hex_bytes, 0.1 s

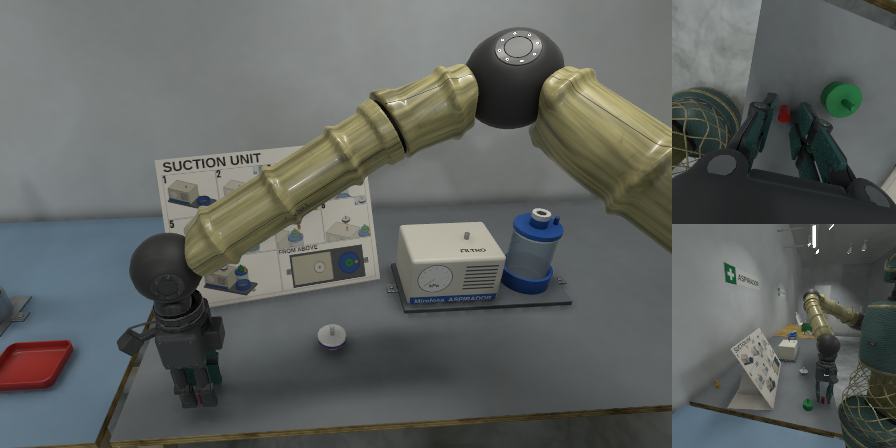R -212 559 418, 0 100 0, -7 0 100, 28. Base. Camera 597, 0 54 84, 100 1 0

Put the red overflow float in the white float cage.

800800800800800800C04800800800
